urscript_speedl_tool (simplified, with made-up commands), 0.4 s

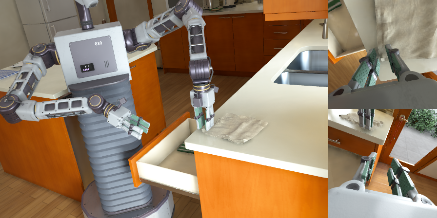R -181 598 1213, 79 44 -43, -48 0 -88, 41. L 81 599 1196, 0 100 0, 83 0 -56, 26. Camera 1546, -6 39 92, 99 14 0

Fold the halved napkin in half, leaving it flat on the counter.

right: speedl(in_tool([0.000, 0.000, 0.000, 0.00, 0.00, 0.00]), a=5)
right: rq_move(162)
left: speedl(in_tool([0.000, 0.001, 0.021, 0.00, 0.00, 0.00]), a=5)
left: rq_move(195)
